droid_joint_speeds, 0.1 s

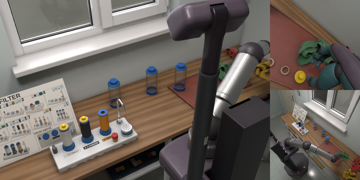R joints 69 62 9 50 31 56 -80, 436 -562 911, 0 1 -100, 100 -1 0, 30, tips 15 24 124, 24 69 125, 6 69 125, -10 41 66, -22 39 59. Torso joints 667. Base. Camera -507 595 1868, 70 -37 -61, -49 -87 -4

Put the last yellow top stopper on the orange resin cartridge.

[0.01, 0.03, 0.01, 0.00, 0.00, -0.02, -0.02, 0.69, 0.000, 0.000, 0.000, 0.000, 0.000, 0.000, 0.000, 0.000, 0.000, 0.000, 0.000, 0.000, 0.000, 0.000, 0.000, 0.000, 0.000, 0.000, 0.00]
